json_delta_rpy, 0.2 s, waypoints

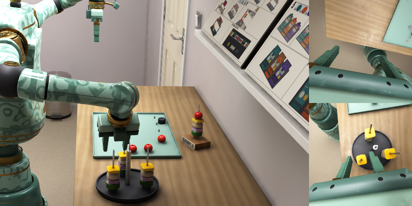R 393 -471 156, -4 46 -89, 99 12 1, 47. L 348 342 303, 0 0 -100, 0 -100 0, 110. Base. Camera 312 -1795 771, 13 93 -34, 99 -12 5

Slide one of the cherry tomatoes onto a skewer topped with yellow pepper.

{"right": {"position": {"x": 11.4, "y": 40.6, "z": 22.6}, "rotation": {"roll": -0.4, "pitch": 0.6, "yaw": -1.0}}, "left": {"position": {"x": 0.3, "y": 0.4, "z": -0.2}}}
